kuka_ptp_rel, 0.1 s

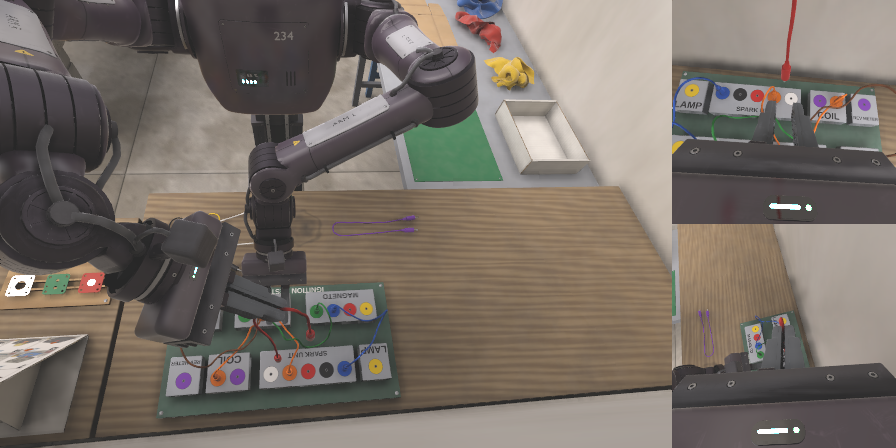R joints 125 15 -115 53 -43 59 -96, 660 10 1346, 14 69 -71, 98 -19 0, 2. L joints 109 11 -116 98 -62 -30 -5, 594 0 1066, 71 -1 -71, -2 -100 0, 18. Torso joints 809. Base. Camera 769 37 1722, -49 12 -87, 9 99 9

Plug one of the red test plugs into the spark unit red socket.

R: GRIP(0.4)
